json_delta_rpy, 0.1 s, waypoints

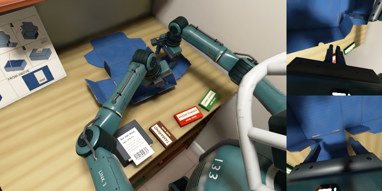R 642 -256 65, 13 2 -99, 99 3 13, 92. L 496 -146 107, -2 -54 -84, -21 -82 53, 10. Base. Camera 113 270 758, 45 -39 -80, -50 -85 13

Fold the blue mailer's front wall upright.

{"right": {"position": {"x": 0.0, "y": 0.0, "z": 40.0}, "rotation": {"roll": -0.1, "pitch": 0.4, "yaw": 0.0}}, "left": {"position": {"x": 61.4, "y": 45.0, "z": 0.0}, "rotation": {"roll": 9.8, "pitch": -10.3, "yaw": -29.7}, "grip": 0.15}, "base": {"forward": 0.1, "left": 0.5, "turn_left": 0.0}}
